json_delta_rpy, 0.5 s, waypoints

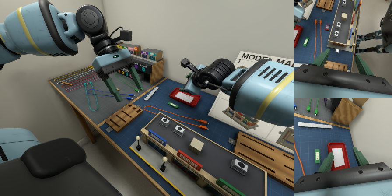R 698 148 102, 59 51 -62, 75 -8 65, 61. L 423 256 179, -6 -57 -82, -99 11 0, 80. Base. Camera 206 47 388, 65 43 -63, 55 -84 0

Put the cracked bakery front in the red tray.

{"right": {"position": {"x": -4.4, "y": 0.4, "z": 11.7}, "rotation": {"roll": 0.0, "pitch": 0.1, "yaw": 0.1}, "grip": 0.72}, "left": {"position": {"x": 0.1, "y": 0.0, "z": -0.1}}, "base": {"forward": 0.5, "left": 0.2, "turn_left": 0.0}}
